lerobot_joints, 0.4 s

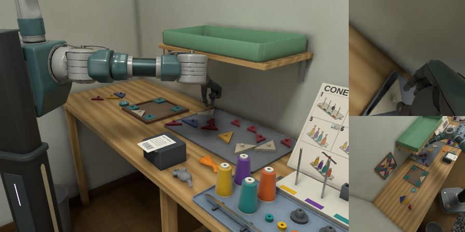R joints 81 75 -94 88 55 -53 59, 586 -485 63, 1 0 -100, 86 -51 1, 12, tips 15 28 124, 15 66 126, 6 43 74, -10 40 66, -21 39 60. Torso joints 653. Base. Camera -732 -727 558, 88 28 -39, 29 -96 -3
{"j1.pos": 81.1, "j2.pos": 74.6, "j3.pos": -94.0, "j4.pos": 88.0, "j5.pos": 54.8, "j6.pos": -52.7, "j7.pos": 58.9, "grip.pos": 12, "thumb_x.pos": 14.7, "thumb_y.pos": 28.1, "thumb_z.pos": 124.0, "index_x.pos": 15.0, "index_y.pos": 66.1, "index_z.pos": 125.7, "middle_x.pos": 6.2, "middle_y.pos": 43.3, "middle_z.pos": 73.8, "ring_x.pos": -9.8, "ring_y.pos": 40.5, "ring_z.pos": 65.6, "little_x.pos": -21.1, "little_y.pos": 39.0, "little_z.pos": 59.5, "t1.pos": 652.7, "forward.pos": 0.0, "left.pos": 0.0, "turn_left.pos": 0.0}

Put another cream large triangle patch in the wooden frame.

{"j1.pos": 81.3, "j2.pos": 72.9, "j3.pos": -98.4, "j4.pos": 85.9, "j5.pos": 53.5, "j6.pos": -49.0, "j7.pos": 61.6, "grip.pos": 12, "thumb_x.pos": 14.7, "thumb_y.pos": 28.0, "thumb_z.pos": 124.0, "index_x.pos": 14.7, "index_y.pos": 66.6, "index_z.pos": 125.6, "middle_x.pos": 6.1, "middle_y.pos": 43.5, "middle_z.pos": 73.7, "ring_x.pos": -9.9, "ring_y.pos": 40.5, "ring_z.pos": 65.6, "little_x.pos": -20.9, "little_y.pos": 38.9, "little_z.pos": 59.6, "t1.pos": 652.5, "forward.pos": -0.1, "left.pos": 0.0, "turn_left.pos": 0.0}
